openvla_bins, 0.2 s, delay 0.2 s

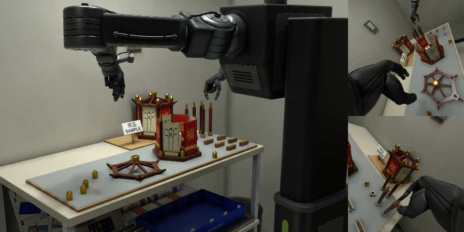R 170 -84 1830, -5 99 9, -91 -8 40, 15, tips 13 20 104, 13 58 105, 5 36 63, -8 33 55, -18 33 50. L -181 -64 1309, 1 98 22, -9 22 -97, 43, tips 12 -11 104, 20 -67 105, 6 -67 105, -8 -34 55, -18 -33 50. Base. Camera 507, 0 -98 -22

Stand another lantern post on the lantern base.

127 141 131 128 128 128 47 128 128 128 128 128 128 128 128 128 128 128 128 128 128 128 128 128 128 128 128 128 137 128 128 128 128 128 128 128 128 128 128 128 128 128 128 128 128 128 128
